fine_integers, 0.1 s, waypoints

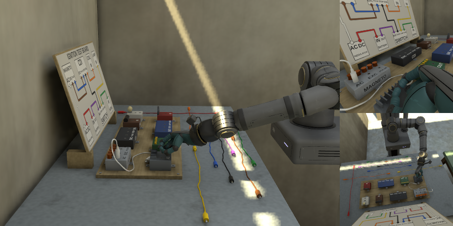R 572 193 61, 74 26 -62, 34 -94 1, 0, tips 14 34 89, 17 42 89, 5 39 50. Base. Camera 536 1273 470, 1 -97 -26, -100 -1 1
57231,19341,6051,-26653,-4751,-12883,0,1406,3373,8869,1745,4181,8923,542,3898,4970,0,0,0

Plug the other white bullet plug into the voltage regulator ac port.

57196,18388,7869,-26768,-4728,-12719,0,1395,2775,8903,1649,4933,9060,541,3747,5442,-5,-2,3
